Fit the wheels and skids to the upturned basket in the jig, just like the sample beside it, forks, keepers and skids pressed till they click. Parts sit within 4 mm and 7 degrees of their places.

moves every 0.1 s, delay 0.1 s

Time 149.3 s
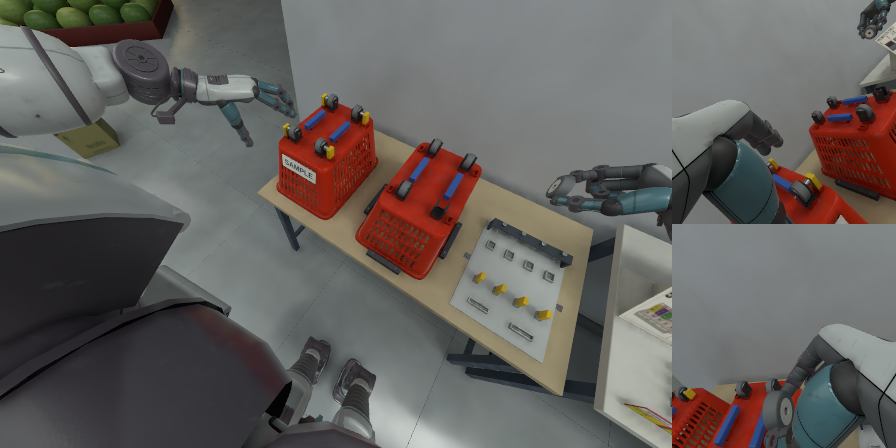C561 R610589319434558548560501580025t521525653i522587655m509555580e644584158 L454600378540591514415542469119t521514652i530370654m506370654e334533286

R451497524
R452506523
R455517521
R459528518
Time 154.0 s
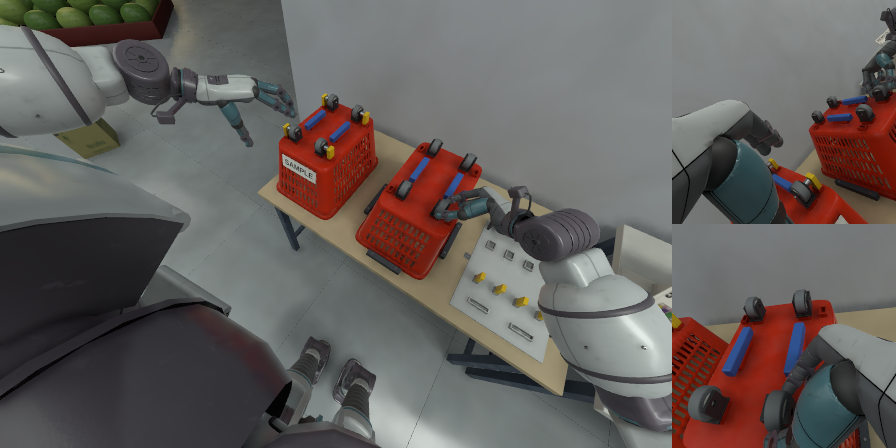C561 R575634336434569529557522579031t521522653i522591655m509555580e627622191 L454600378540591514415542469119t521514652i530370654m506370654e334533286

R502491498t501497500m500499509
R505484496m500500506
R508478494m500501504e512486498
R508475493
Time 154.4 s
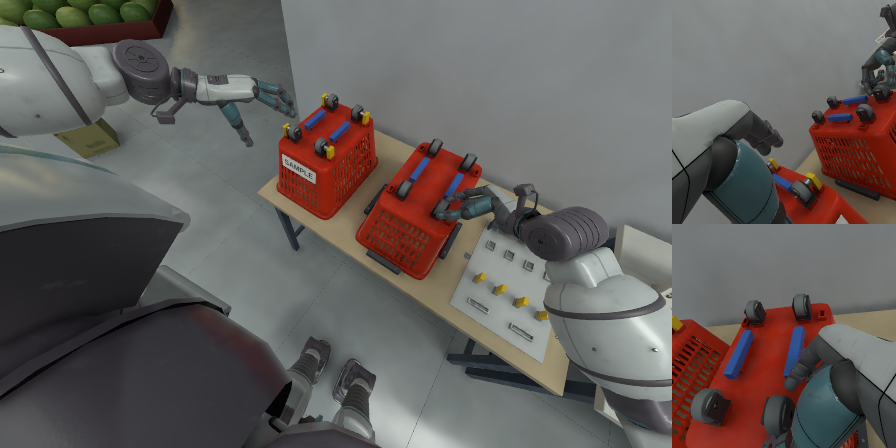C561 R576631334434569529557522579040t521516653i521600655m509554590e629621191 L454600378540591514415542469119t521514652i530370654m506370654e334533286

R508475494
R506481495
R505485497
R503491498
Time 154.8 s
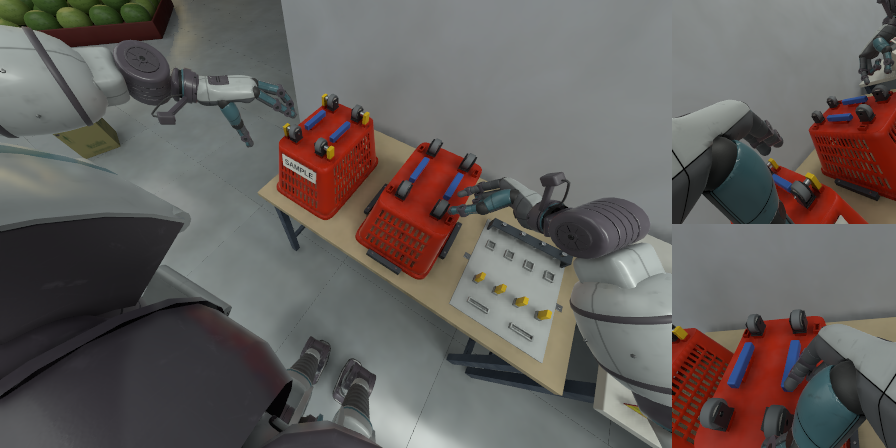C561 R580621332434569529558522579040t522516653i521600655m509554592e634615190 L454600378540591514415542469119t521514652i530370654m506370654e334533286

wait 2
R500500500
hold
Rt499499500i500501500
Rt499493501i500509501
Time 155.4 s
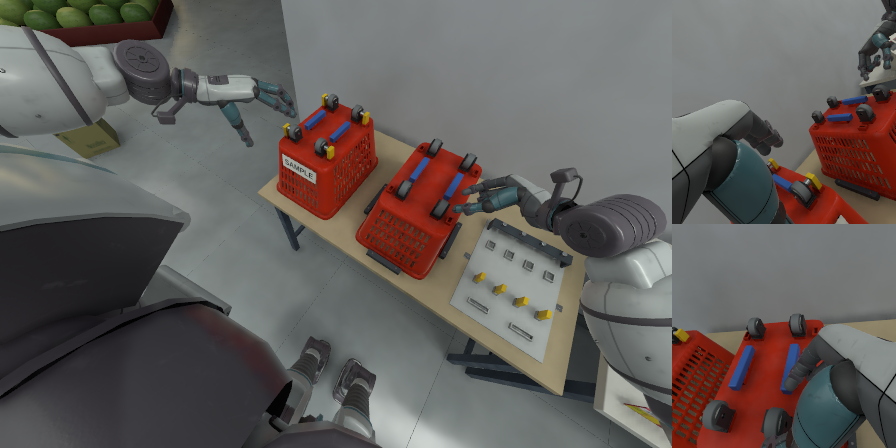C561 R581619332434569529557522579040t522516653i521600655m509554592e635614190 L454600378540591514415542469119t521514652i530370654m506370654e334533286

Rt500482501i500519500
Rt500476499i500524498
Rt501479497i501518497
Ri501510498
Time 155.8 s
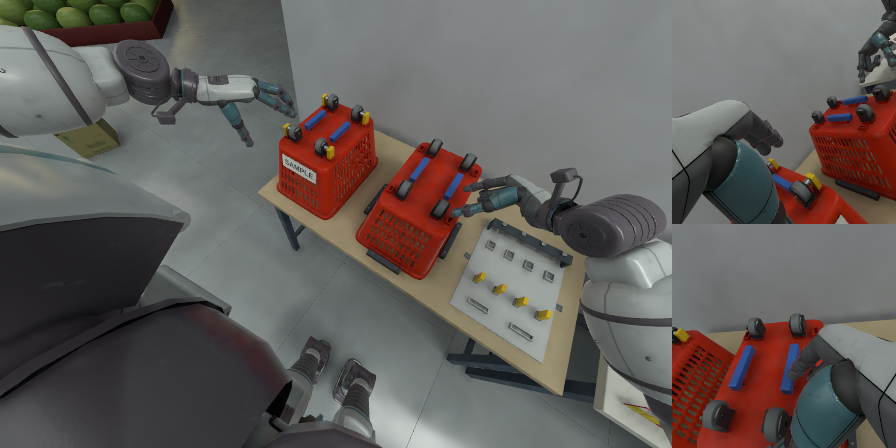C561 R581619332434569529557522579073t521495654i521623654m509554592e635614190 L454600378540591514415542469119t521514652i530370654m506370654e334533286

Rt500494499
hold
hold
hold
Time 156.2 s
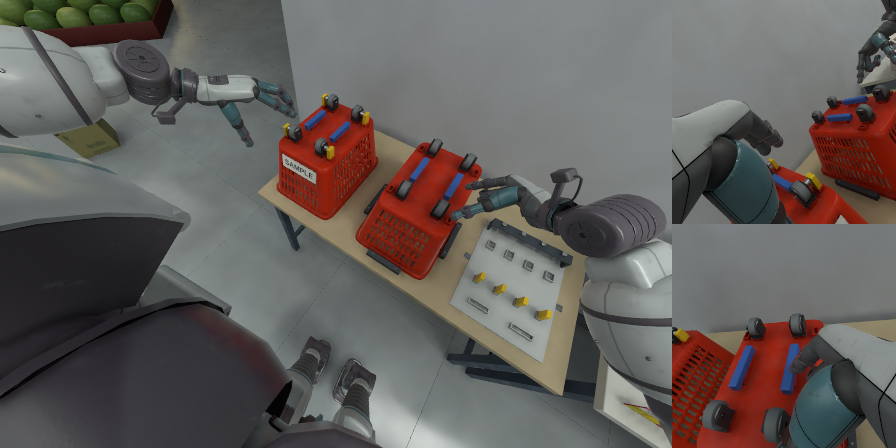C561 R581619332434569529557522579085t521486652i522629653m509554592e635614190 L454600378540591514415542469119t521514652i530370654m506370654e334533286

R506500501t500508502i500497501
R512500502t500512502i500494502
R518501504t500512501i500491502
R522502505501500500500t500510500i500490501
R529505505t500509500i500490500
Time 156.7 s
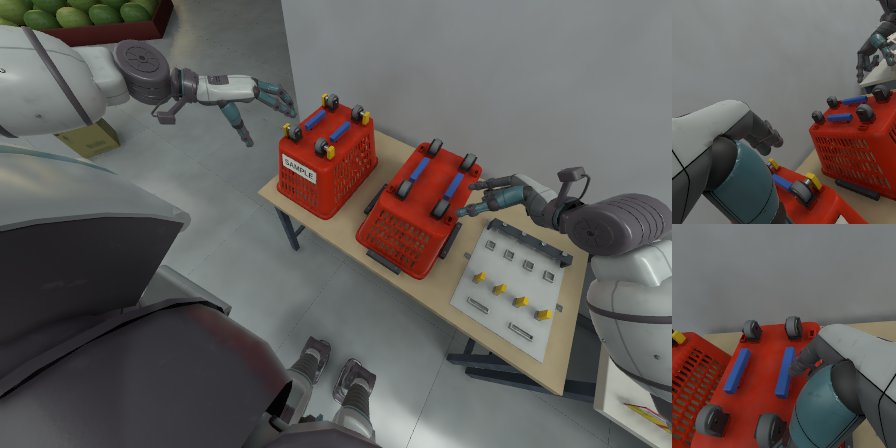C561 R585619332434569529557522579071t522498654i522623655m509554592e636613190 L454600378540591514415542469119t521514652i530370654m506370654e334533286

R533508505502500500500t500510499i500491499
R537512506503500500500t500509499i500490500
R541515506503501499500t500509493i499490496
R543518506503501499500t501510486i500490491
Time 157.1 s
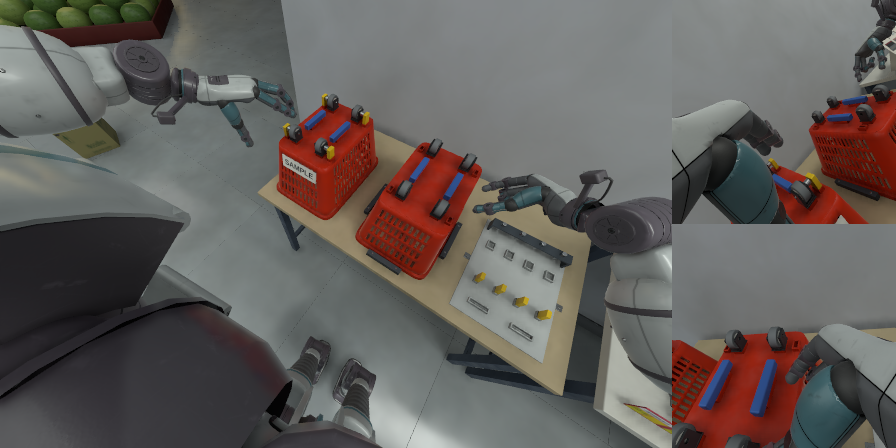C561 R598622335433568530557520580051t522510653i522609655m509554592e638610186 L454600378540591514415542469119t521514652i530370654m506370654e334533286

R542521506503500499500t502509484i502491486
R540523506504500499500t502506488i503491485
R540524506504501499500t501506493i502491490
R539527505503501499500t500508497i501491496
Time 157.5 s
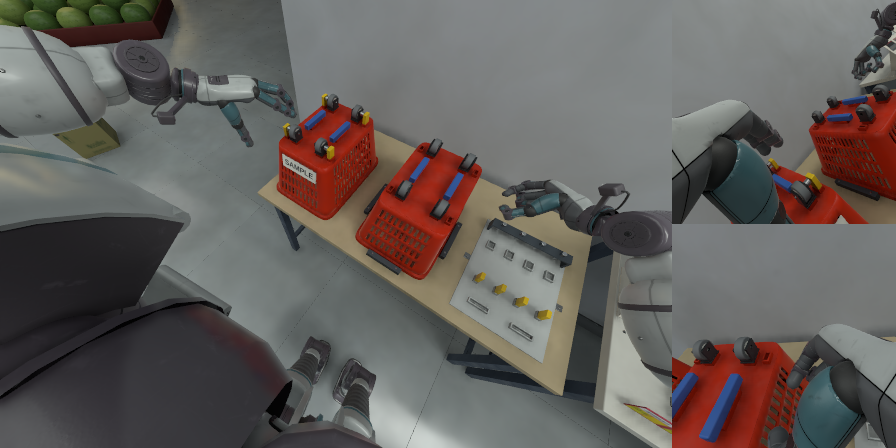C561 R616631338434568533557516581032t524522636i524594640m509554592e638609184 L454600378540591514415542469119t521514652i530370654m506370654e334533286

R538528505503501499500t500509499i501492499
R536530505504501499500t500507500
R535531506504501499500t500496500i500499499
R534532506503501499500t501500498i501494498m500500498
